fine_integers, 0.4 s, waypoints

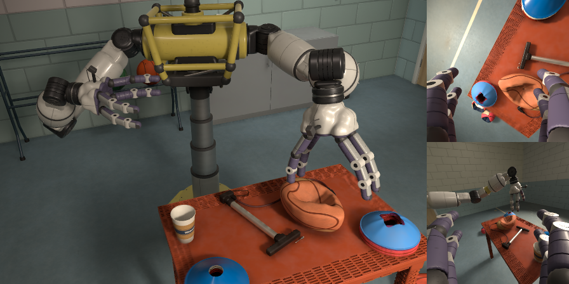R 663 -119 1125, 11 99 -7, 99 -11 -9, 202, tips 29 -117 235, 29 116 235, -29 116 235, -29 -116 235. L 958 481 988, 23 9 -97, -61 -76 -22, 202, tips 29 117 235, 29 -117 235, -29 -117 235, -29 117 235. Camera 1855 217 1639, -86 -7 -50, -6 100 -4
66261,-11876,112525,-13812,-11344,-11906,20170,2948,-11659,23465,2948,11637,23472,-2948,11637,23472,-2948,-11636,23472,95765,48070,98822,-27895,10012,-2807,20170,2948,11680,23455,2948,-11685,23451,-2948,-11685,23451,-2948,11682,23452

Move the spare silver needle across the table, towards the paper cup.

66192,-11874,112585,-13823,-11330,-11932,20170,2948,-11659,23465,2948,11634,23473,-2948,11634,23473,-2948,-11634,23473,101548,47358,93837,-27140,9551,-1517,20170,2948,11687,23452,2948,-11691,23447,-2948,-11691,23447,-2948,11689,23448
